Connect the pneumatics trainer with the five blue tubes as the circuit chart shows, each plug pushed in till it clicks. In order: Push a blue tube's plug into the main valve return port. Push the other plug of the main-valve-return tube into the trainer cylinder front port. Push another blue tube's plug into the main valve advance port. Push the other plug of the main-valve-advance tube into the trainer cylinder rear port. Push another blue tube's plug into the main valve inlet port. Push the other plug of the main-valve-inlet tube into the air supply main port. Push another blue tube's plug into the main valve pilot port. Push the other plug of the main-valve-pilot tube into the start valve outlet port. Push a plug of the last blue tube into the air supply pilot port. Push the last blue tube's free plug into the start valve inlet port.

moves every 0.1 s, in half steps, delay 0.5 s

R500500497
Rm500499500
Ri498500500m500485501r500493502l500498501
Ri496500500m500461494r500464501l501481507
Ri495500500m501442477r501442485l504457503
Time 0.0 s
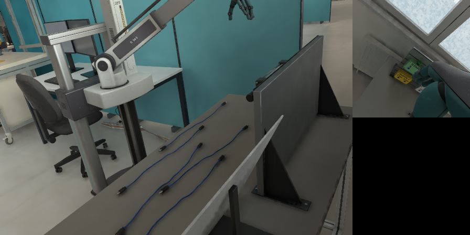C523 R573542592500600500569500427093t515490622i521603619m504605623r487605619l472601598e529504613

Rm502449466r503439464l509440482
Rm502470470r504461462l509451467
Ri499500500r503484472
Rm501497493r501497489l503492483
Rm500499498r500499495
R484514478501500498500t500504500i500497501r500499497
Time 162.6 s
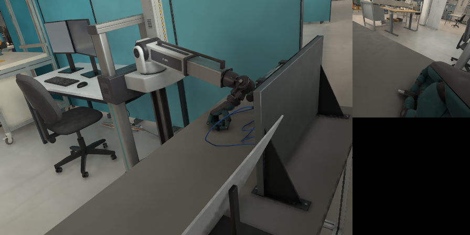C523 R527648528483588456406500535000t519534604i519558604m507536587r491531578l482532570e547602562

R498482499502498501500m500498496r500499496l501499496
R503454500502490501500t500506496i500493496m500499496r500499496l501499496
R512422501502478504500t500503497i499496497m500499496r500499496l500499496
R525406506501470506500t500502498i499497498m500499496r500499496
R540404513500468507500t500503498i501495498m500499496r500499496l500501498
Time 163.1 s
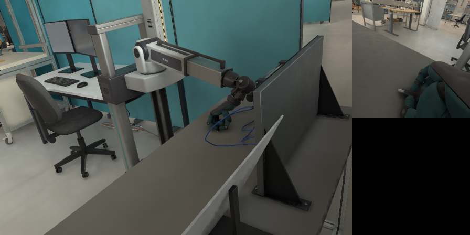C523 R527648528483588456406500535000t519536604i520558604m507534581r492530574l483531565e547601562

R551408516498466509500t500504497i501494497m500500497r500500496
R554410515498466509500i501493496m500500497l500501499
R554412515500468507500t500505496i501492495m500500497r500500497l500500499
R552412514500468507500t500506496i502492495r500500497
R557414517500466507500t500507496m500501498
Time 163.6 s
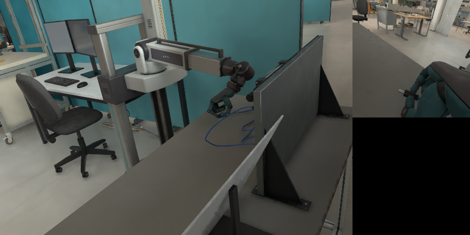C523 R532629530489588454401496516000t518536604i519559604m507532575r492528568l483530559e549586569

R560420523498464506500m500501498
R568436533498464506500r500501498
R576458545497464508500
R586478549497466508500
R590490550498466506500
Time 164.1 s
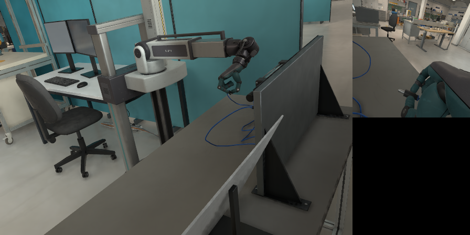C523 R547605534497588452402489486000t518536604i520558604m507532571r492528565l483531557e557568581

R594498541496466505500
R597500530496466505500
R601498518496466505500
R602498507496466505500
R601500498495466504500
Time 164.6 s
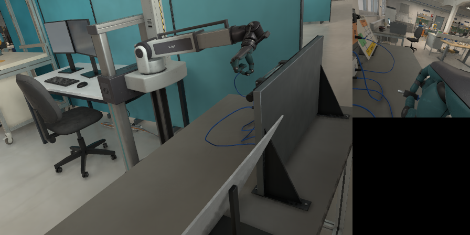C523 R568595545507587451411483457000t518536604i520558603m507533570r492529564l483531557e567561598

R597504490496468502500
R578510479496474502500
R555518463497482500500
R529518464498490499500
R510510477
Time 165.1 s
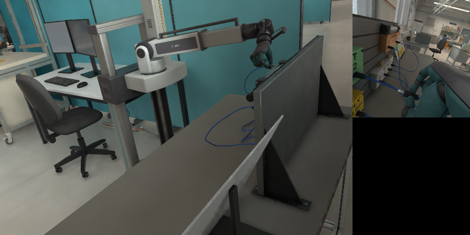C523 R595595550517586452429476433000t518536604i520558603m507533570r492529564l483531557e582562606

Rt501506496i501493497l501500500
Rt501503497i500496498
Rt500502498m500500501l501500501
Rm500500502r499501500l501500502
Ri500496498m500500503l501500503
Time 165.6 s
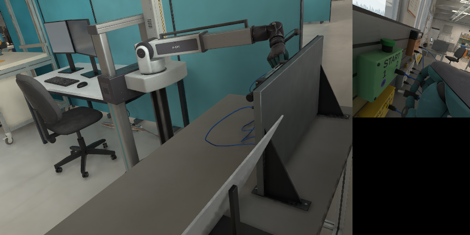C523 R608598544522585453440474424000t518536604i520558603m507533570r492529564l483531557e589566601

R498500496r499500500
hold
hold
hold
R502500497
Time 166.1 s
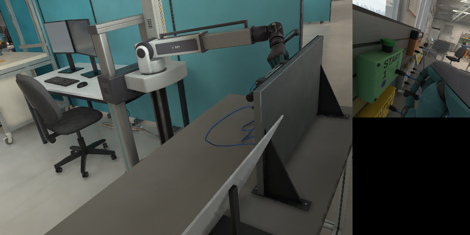C523 R608598543523585453440474425000t518536604i519559604m507533572r492529565l483531558e589566601

R512500487
R524498478
R529498474
R528500476
R520500480
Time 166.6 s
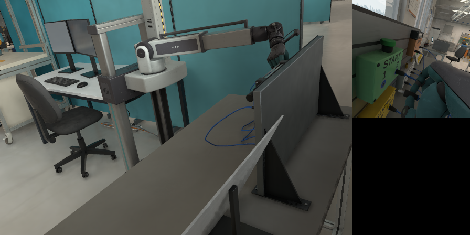C523 R608598543523585453440474425000t518536604i519559604m507533573r492529566l483531558e589566601

R512500487
hold
Ri501495497m500500501r500500499
Rt500503498i501494497m500500499r500500498l500500501
Rt500502498i501495497m500501500
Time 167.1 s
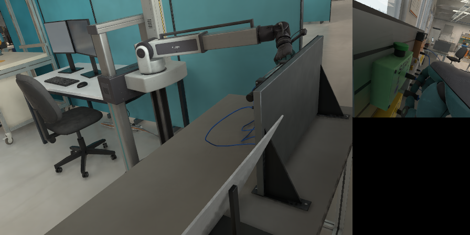C523 R615598538522585453440474425000t518536604i519559604m507533573r492529566l483531558e595566596

hold
Ri501495498l501500501
R501500496t500505497i501493496m500500501r500501500l501500502
R502500497t500509495i502489494r500500499l501500501
R504500495t501512492i503486491m500499499r500500498l501500500
